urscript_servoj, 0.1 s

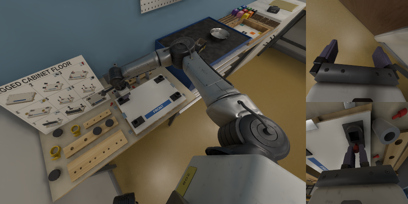R joints 86 39 -103 92 -94 75 -20, 558 -207 912, 0 0 -100, 97 -26 0, 14. L joints 24 -10 138 46 6 10 139, 78 362 393, -31 44 -84, 93 31 -19, 94. Torso joints 341. Base. Head -51 62. Camera 200 -50 1471, 29 -37 -88, -78 -63 0
servoj([1.5073, 0.6744, -1.7996, 1.6140, -1.6377, 1.3066, -0.3573]) # right
rq_move(216) # right
servoj([0.4152, -0.1770, 2.4077, 0.8084, 0.1024, 0.1692, 2.4306]) # left
rq_move(0) # left
set_torso([0.341])
set_base([0.000, 0.000, 0.0000])
set_head([-0.8932, 1.0808])

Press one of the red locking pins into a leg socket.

servoj([1.5188, 0.6762, -1.8163, 1.6146, -1.6461, 1.3411, -0.3561]) # right
rq_move(222) # right
set_base([0.000, 0.000, 0.0001])
set_head([-0.8915, 1.0808])
